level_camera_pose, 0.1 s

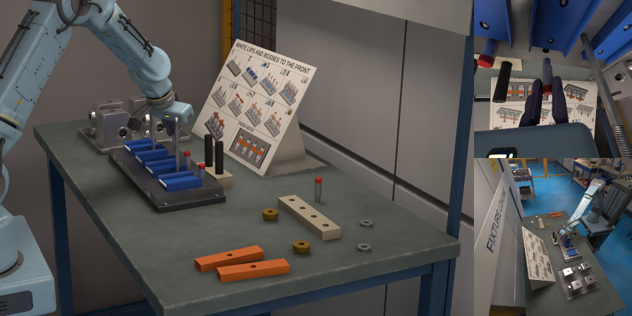R -162 600 1889, 23 92 31, -81 0 58, 15. Base. Camera 707, 0 33 94, 100 0 0
R460650722523592531419500558015 B500500500

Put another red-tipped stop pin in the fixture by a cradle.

R460651722523592531419500558000
